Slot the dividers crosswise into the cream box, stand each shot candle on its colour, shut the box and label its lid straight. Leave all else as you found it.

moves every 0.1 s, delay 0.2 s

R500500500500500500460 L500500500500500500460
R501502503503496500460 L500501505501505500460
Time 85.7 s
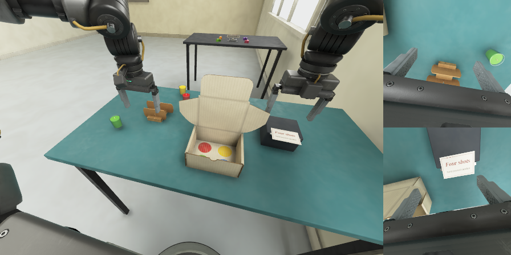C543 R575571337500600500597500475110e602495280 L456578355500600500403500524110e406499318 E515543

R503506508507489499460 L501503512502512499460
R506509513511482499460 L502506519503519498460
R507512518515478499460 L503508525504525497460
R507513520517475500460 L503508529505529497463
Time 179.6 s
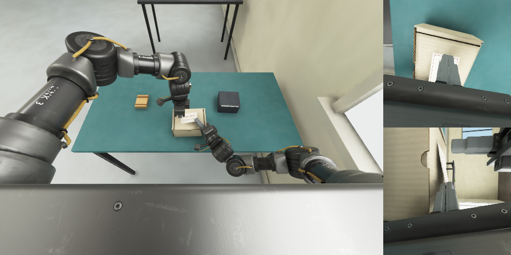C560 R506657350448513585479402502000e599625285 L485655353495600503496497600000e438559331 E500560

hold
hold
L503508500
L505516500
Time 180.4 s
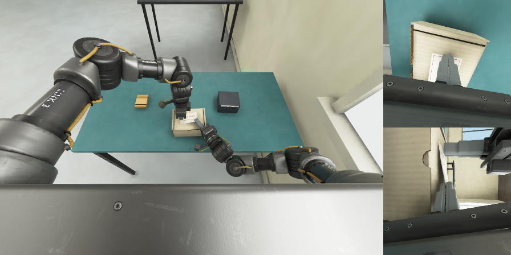C560 R506657350448513584479402502000e599625285 L487661353495600503496497600000e440563331 E500560

hold
R500499500499500500510
R500498500499499500508
R500499500500499500500
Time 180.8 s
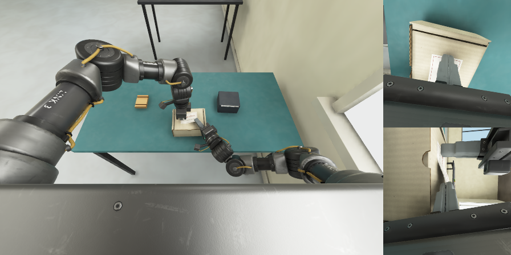C560 R506657350448513585479402502000e599625285 L487661353495600504497496600000e440564331 E500560

hold
hold
R502500500
R507500496
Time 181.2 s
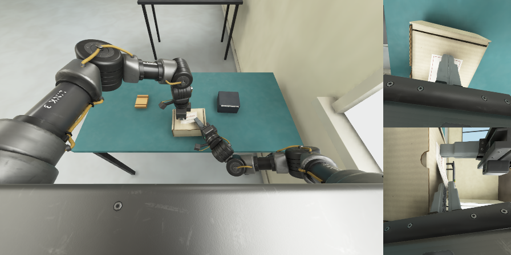C560 R506656350448513584479402502006e599625286 L487661353495600504497496600000e440564331 E500560

R513500491
R517500488
R520498487
R527490485
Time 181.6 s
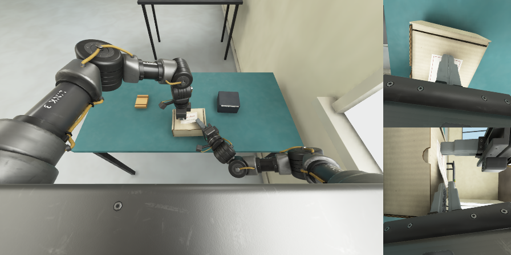C560 R509656347448513584479402502006e604624283 L487661353495600504496496600000e441564331 E500560

R534481483500500500540e535485490
R539475481500500500540e540479488
R541473481500500500540e541477486
R534477485500500501536e533479486
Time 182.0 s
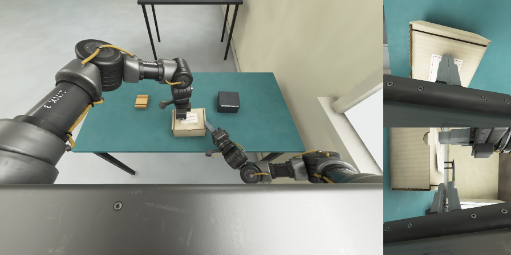C560 R522650340448514584479402503017e618618278 L487660353495600504496496600000e440563331 E500560

R525483490e524484489
R513491495
hold
hold
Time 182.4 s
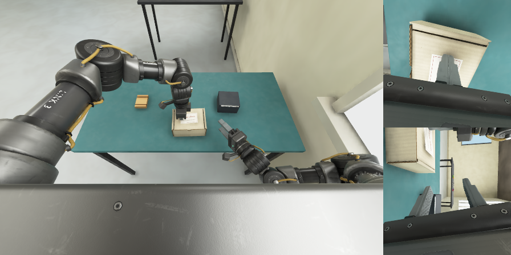C560 R535642334448513584479402503060e629611274 L487660354495600504496496600000e440563331 E500560

R499500501
L500504500
L504498500
L510493500
L518494500
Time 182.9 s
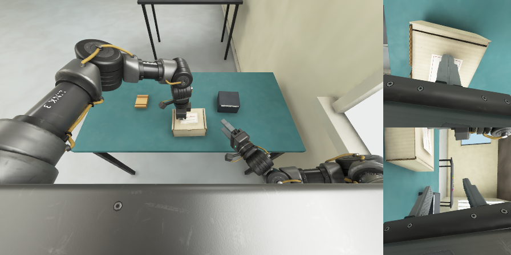C560 R535641333448513584479402503060e629611274 L487660353495600504496496600000e441563331 E500560

L522500500
L515508500
L505511500
L500508500
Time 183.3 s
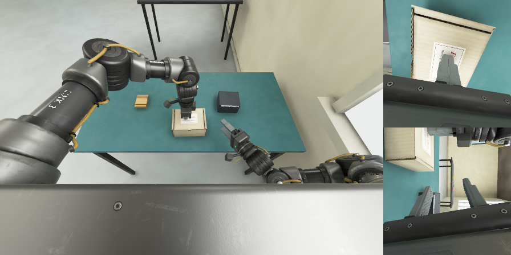C560 R535641333448513584480402503060e629611273 L494659353495600503496497600000e448564330 E500560

hold
hold
L500506500
L504500500
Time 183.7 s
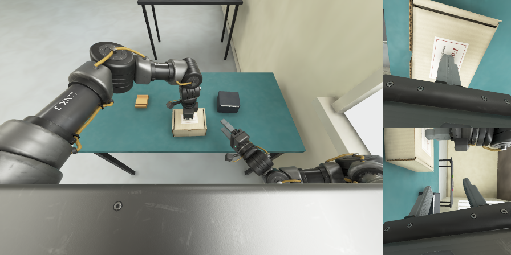C560 R535641333448513584479402502060e629611274 L495661354495600504496496600000e449564330 E500560

L509494500
L516494500
L520499500
L514507499
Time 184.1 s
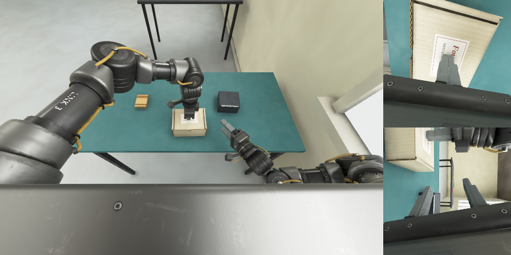C560 R535641333448513584479402503060e629611273 L497659353495600503496497600000e452563329 E500560

L505510500
L499508501
hold
hold
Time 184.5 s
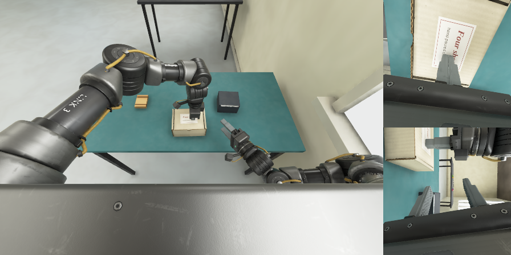C560 R535641333448513584479402502060e629611274 L502661354495600503496496600000e456565329 E500560

hold
hold
hold
L498496501
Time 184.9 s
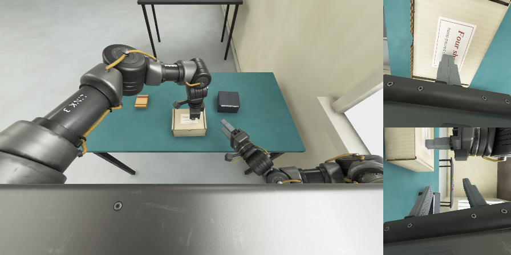C560 R535641333448513584479402502060e629611274 L502660354495600503496496600000e456565329 E500560

L495484500e494484504
L484475500e482472507
L470475497500500500540e470471509
L460479495500500500540
L454484495500500500540
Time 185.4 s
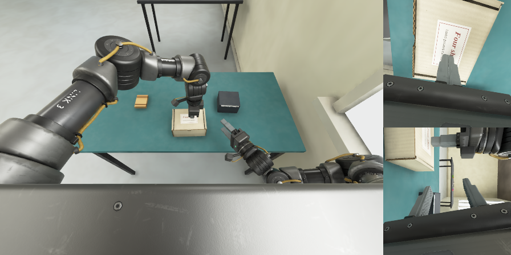C560 R535641333448513584480402503060e628611273 L497654353495600503496496600000e448556330 E500560

L453486497500500500540
L454486497499500500540
L455487496499500500530
L456487496
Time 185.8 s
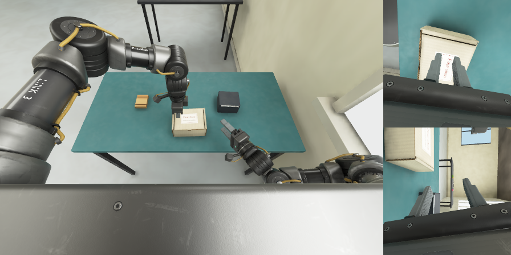C560 R535641333448513584479402503060e629611273 L479647351495600504496496600037e428550331 E500560

L463489496e466487494
L474493497
L487497499
hold
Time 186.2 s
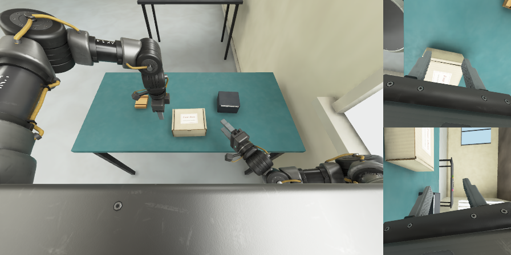C560 R535642333448513584479402503060e629611273 L462643350495600504496496600060e413547329 E500560

L501499500
hold
hold
hold
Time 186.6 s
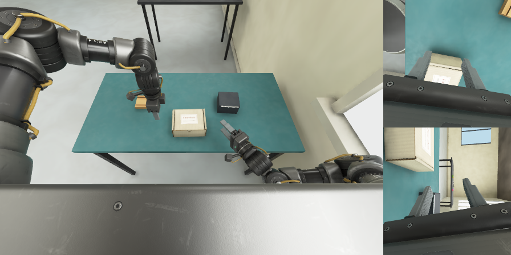C560 R535643333448513584480402503060e628612273 L460642349495600503496497600060e412547329 E500560

hold
hold
hold
hold
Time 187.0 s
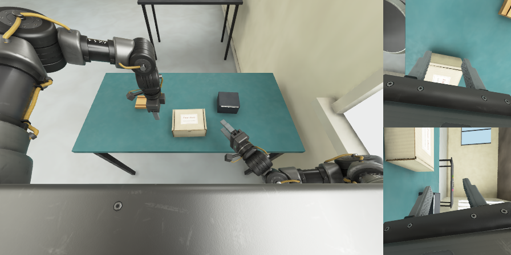C560 R535643333448513584479402503060e629612273 L460642349495600503496497600060e412547329 E500560

hold
hold
hold
hold
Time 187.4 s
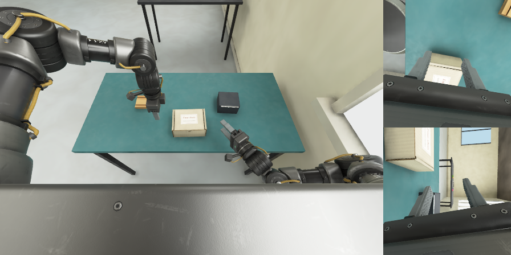C560 R535643333448513584479402503060e629612273 L460642349495600503496497600060e412547329 E500560

hold
hold
R500500500
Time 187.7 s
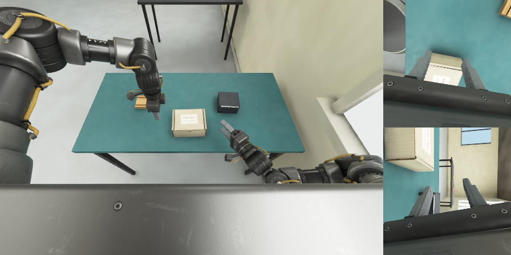C560 R535643333448513584479402503060e629612273 L460642349495600503496497600060e412547329 E500560

done
